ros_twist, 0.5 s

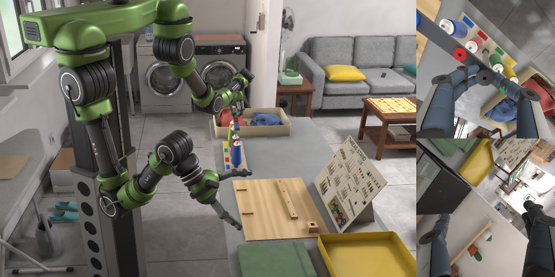R 540 -168 1293, 62 61 -50, -20 74 65, 126, tips 0 -75 146, 12 74 147, -12 74 147. L 54 830 1068, 1 0 -100, -90 43 -1, 23, tips 0 20 145, 12 -19 146, -12 -20 146. Base. Camera 904 -1007 1932, -43 78 -45, 88 48 0

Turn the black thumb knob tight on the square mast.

right_twist: {linear: {x: 0.000, y: 0.000, z: 0.000}, angular: {x: 0.00, y: 0.00, z: 0.00}}
right_gripper: {position: 0.126}
right_thumb: {thumb_x: 0.000, thumb_y: 0.000, thumb_z: 0.000}
right_index: {index_x: 0.000, index_y: 0.000, index_z: 0.000}
right_middle: {middle_x: 0.000, middle_y: 0.000, middle_z: 0.000}
left_twist: {linear: {x: 0.000, y: 0.003, z: 0.001}, angular: {x: -0.01, y: 0.00, z: -1.05}}
left_gripper: {position: 0.008}
left_thumb: {thumb_x: 0.000, thumb_y: 0.000, thumb_z: 0.000}
left_index: {index_x: 0.000, index_y: 0.002, index_z: 0.000}
left_middle: {middle_x: 0.000, middle_y: 0.002, middle_z: 0.000}
cmd_vel: {linear: {x: 0.000, y: 0.000}, angular: {z: 0.000}}
